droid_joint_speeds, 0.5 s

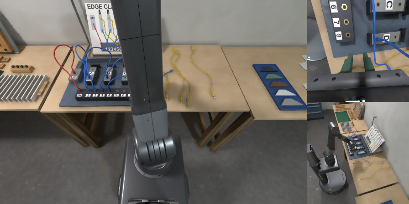R joints -15 25 114 1 29 -77, 445 39 950, 20 6 -98, 98 2 20, 26. Torso joints 483. Base. Head 0 55. Camera -97 0 1514, 57 0 -82, 0 -100 0

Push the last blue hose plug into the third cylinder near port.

[0.11, 0.12, 0.09, -1.13, 0.00, 0.47, 0.76, 0.000, 0.000, 0.000, 0.000, 0.00, 0.00]
